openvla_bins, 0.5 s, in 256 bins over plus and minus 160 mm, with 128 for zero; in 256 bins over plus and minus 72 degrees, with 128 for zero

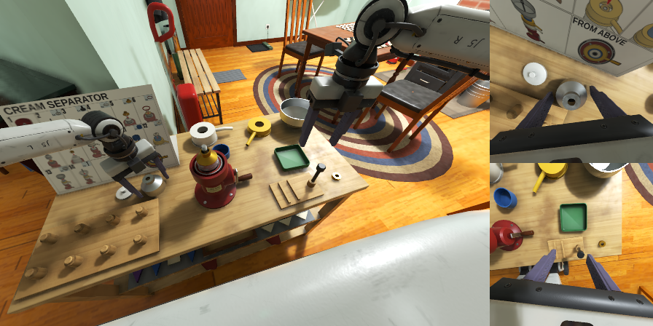R 205 -62 456, -1 62 79, 100 -3 4, 77. L -329 76 583, 0 62 79, 66 -59 47, 92. Base. Head -15 52. Camera 520, 0 -62 -78

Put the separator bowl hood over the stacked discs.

204 157 179 128 145 148 153 128 128 128 128 128 128 183 128 128 128 128 128
